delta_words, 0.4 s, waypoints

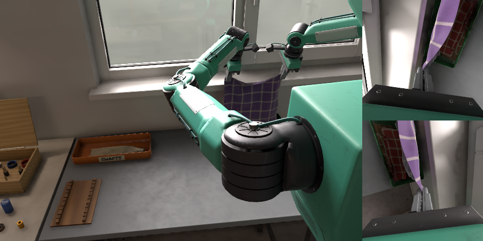R 405 524 1181, -6 92 38, -8 -38 92, 2. L 175 521 1175, -6 92 38, 9 39 -92, 2. Base. Camera 829, -2 52 85, 100 4 0

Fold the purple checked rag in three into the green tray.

R right 3 down 10 near 5 tipaway 0 close 1 L left 1 down 10 tipaway 0 close 2 B500500500
